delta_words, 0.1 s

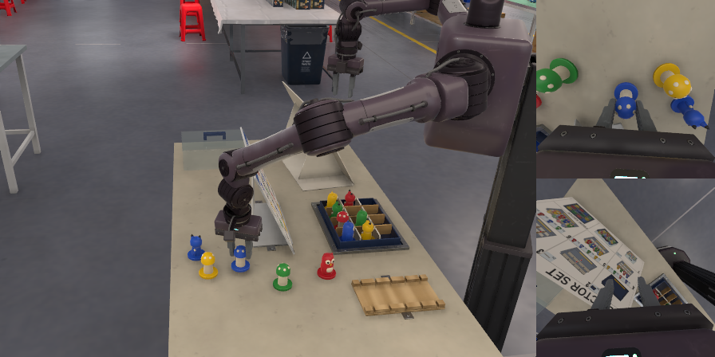R 269 528 1681, 0 100 0, 88 -1 -47, 43. L -51 785 1101, 5 98 20, -97 0 25, 34. Base. Camera 840, 1 46 89, 100 -3 0

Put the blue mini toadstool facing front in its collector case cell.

R right 0 L right 1 up 36 away 1 cw 3 close 6 B500500500
